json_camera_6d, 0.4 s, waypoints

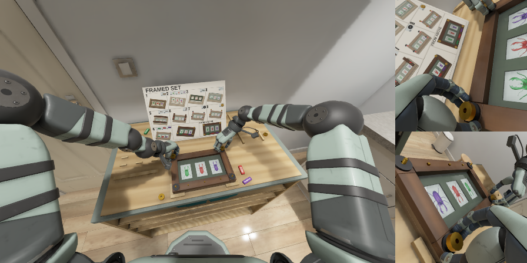R 124 81 654, 0 68 73, -91 30 -28, 31, tips 13 18 105, 20 61 105, 5 61 105, -8 34 55. L -116 117 619, -1 68 73, -48 64 -60, 30, tips 12 -18 104, 20 -61 105, 5 -61 105, -9 -34 55. Base. Head 0 47. Camera 1450, 0 -68 -73
{"right": {"position": [0.124, 0.081, 0.654], "rotation": [0.411, 0.670, -0.618, -0.912, 0.300, -0.280], "gripper": 0.031, "thumb": [0.013, 0.018, 0.105], "index": [0.020, 0.061, 0.105], "middle": [0.005, 0.061, 0.105], "ring": [-0.008, 0.034, 0.055]}, "left": {"position": [-0.116, 0.117, 0.619], "rotation": [0.876, 0.355, -0.326, -0.481, 0.638, -0.601], "gripper": 0.030, "thumb": [0.012, -0.018, 0.104], "index": [0.020, -0.061, 0.105], "middle": [0.005, -0.061, 0.105], "ring": [-0.009, -0.034, 0.055]}, "base": [0.000, 0.000, 0.000], "head": [0.000, 0.822]}

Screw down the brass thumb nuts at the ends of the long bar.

{"right": {"position": [0.125, 0.082, 0.654], "rotation": [0.694, 0.525, -0.493, -0.720, 0.504, -0.477], "gripper": 0.031, "thumb": [0.012, 0.018, 0.105], "index": [0.020, 0.062, 0.105], "middle": [0.005, 0.062, 0.105], "ring": [-0.008, 0.034, 0.055]}, "left": {"position": [-0.115, 0.115, 0.620], "rotation": [0.985, 0.129, -0.114, -0.173, 0.724, -0.667], "gripper": 0.030, "thumb": [0.012, -0.017, 0.104], "index": [0.020, -0.060, 0.105], "middle": [0.005, -0.061, 0.104], "ring": [-0.009, -0.034, 0.055]}, "base": [0.000, 0.000, 0.000], "head": [0.000, 0.822]}
